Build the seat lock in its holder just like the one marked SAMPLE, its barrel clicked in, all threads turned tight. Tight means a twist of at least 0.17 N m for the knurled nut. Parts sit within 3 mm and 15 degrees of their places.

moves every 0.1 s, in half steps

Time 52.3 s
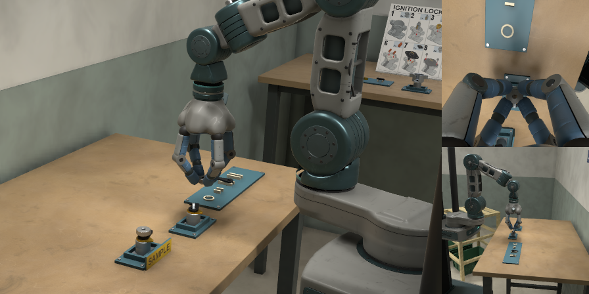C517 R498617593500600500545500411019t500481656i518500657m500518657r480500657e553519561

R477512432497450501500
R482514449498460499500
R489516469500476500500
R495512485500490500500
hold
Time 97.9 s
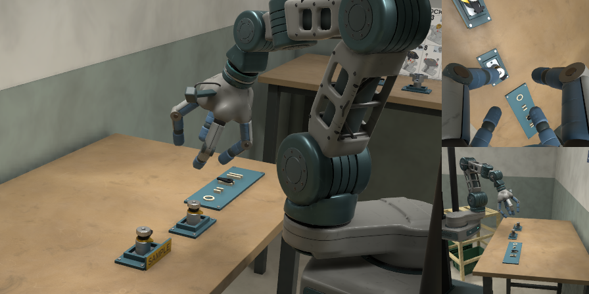C517 R497598579466590528508473596070t500456658i544500657m500544658r456500658e556524501

hold
hold
hold
hold
hold
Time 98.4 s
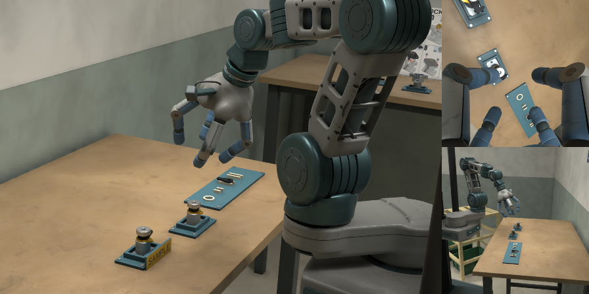C517 R497598579467590528508473596070t500456658i544500657m500544658r456500658e556524501

hold
hold
hold
hold
hold
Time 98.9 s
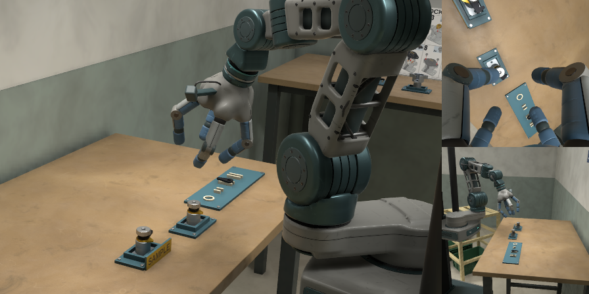C517 R497598579467590528508473596070t500456658i544500657m500544658r456500658e556524501

done
